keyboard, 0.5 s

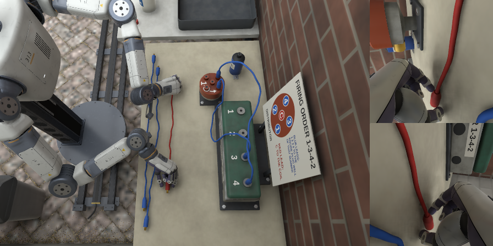R -102 1018 137, -3 65 -76, 100 -1 -4, 17, tips 15 25 124, 15 70 126, 6 43 74, -10 40 66, -21 39 59. L -87 1017 592, 2 64 77, -100 0 3, 17, tips 15 -25 124, 15 -69 125, 6 -43 74, -9 -40 66, -22 -39 59. Base. Camera 1031, -3 93 36, 100 3 0

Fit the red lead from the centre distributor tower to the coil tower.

R> f1 w1 thumb 1 -1 0 index 0 -1 0 L> f2
